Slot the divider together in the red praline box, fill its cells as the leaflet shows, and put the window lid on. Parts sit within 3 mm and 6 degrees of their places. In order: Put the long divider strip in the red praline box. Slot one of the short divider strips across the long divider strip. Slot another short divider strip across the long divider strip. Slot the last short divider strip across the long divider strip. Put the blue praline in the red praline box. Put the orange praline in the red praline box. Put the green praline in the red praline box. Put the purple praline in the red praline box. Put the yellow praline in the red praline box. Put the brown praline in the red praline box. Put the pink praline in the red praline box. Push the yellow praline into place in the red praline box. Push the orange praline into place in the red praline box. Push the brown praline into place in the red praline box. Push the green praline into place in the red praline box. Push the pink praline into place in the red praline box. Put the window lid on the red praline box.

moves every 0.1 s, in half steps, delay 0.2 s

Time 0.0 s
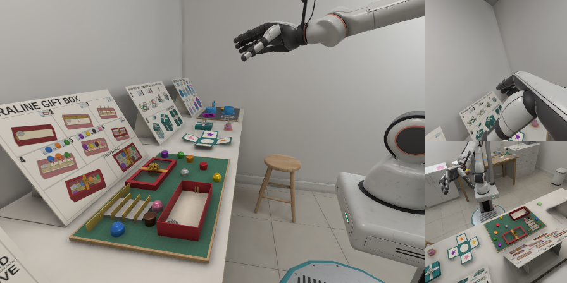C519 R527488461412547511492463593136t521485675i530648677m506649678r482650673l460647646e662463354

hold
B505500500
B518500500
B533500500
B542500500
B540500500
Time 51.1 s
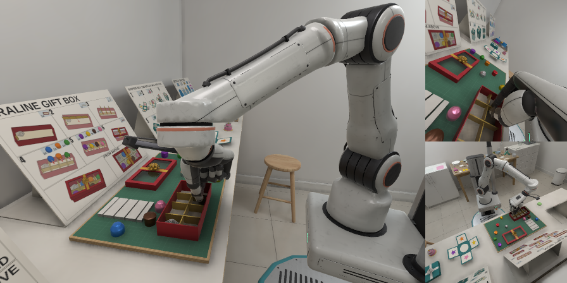C519 R496583372501599515523485596000t521560675i523576678m509564589r485561580l469560572e579487372

hold
Rt505527489i506470486
Rt502512496i502487495
Rt500499500i500501500
Ri500501500
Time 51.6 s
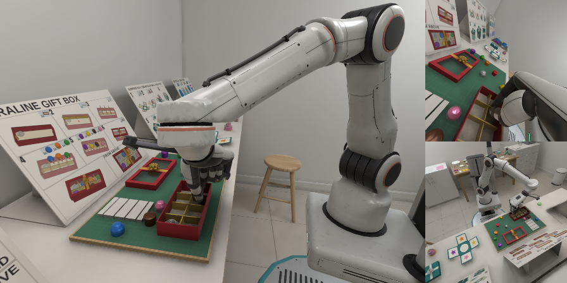C519 R496583372501599515523485596000t521559675i523576678m509564589r485561580l469560572e579487372

Rt500498500i500501500
Rt500498500i500501500
Rt500496500i499504500m500500501r500500501l500500501
Rt500493500i499506499m500500503r501497504l500500504
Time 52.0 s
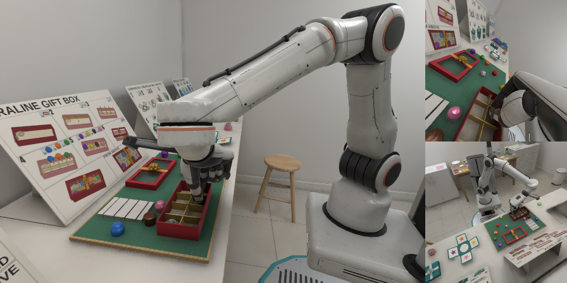C519 R496583372501599515523485596000t521556676i523578678m509564589r485561580l469560572e579487372

R502498502i499505500m500498510r500497508l501497507
Rt501496501m500499506r500499506l502495506
Rm500499509r500499504l501497506
Rt500500501m499499508r500500503l501498504
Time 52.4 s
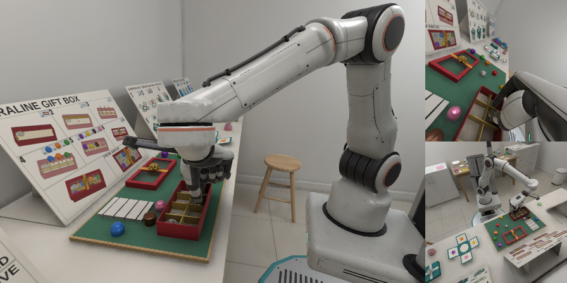C519 R496583372501599515523485596002t521550676i522584678m509562597r486558587l469556579e579487372

Rr500500503l500500503
Rm500500503r500500503l501500502
Rr500500503l500501502
R502486500m500500501r500500503
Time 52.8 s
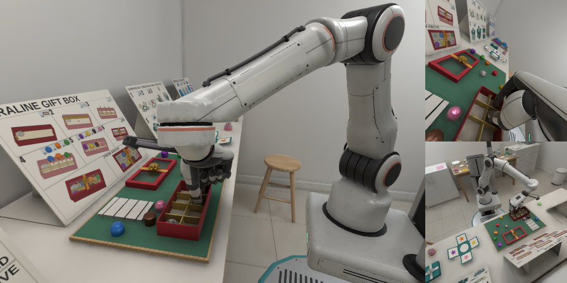C519 R496583372501599515523485596002t521549677i522584678m509561605r486558591l470555583e579487372

R502472500
R495462497
R488460491
R484466490502500500500
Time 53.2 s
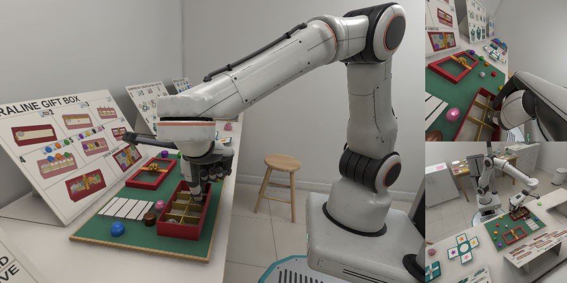C519 R496578372501599515523485596002t521550677i522584678m509561605r486557593l469556585e580487373

R486476491
R491486496
hold
hold
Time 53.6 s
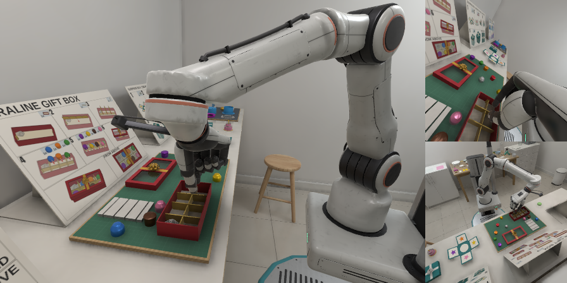C519 R492572369501599516523485596002t521550677i522584678m509561605r486557593l469556585e578488372

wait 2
Rt500495501i499507502
Rt499478504i498526504
Rt500457503i498544502
R502498500t501446498i499549497
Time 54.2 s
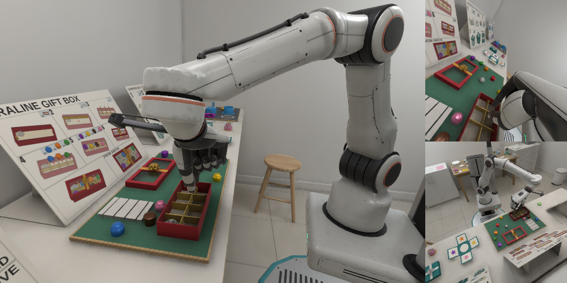C519 R492573370501599516523485596014t521542679i521594681m509562606r486557593l469556585e578488372

Rt501457494i501538494
hold
hold
hold
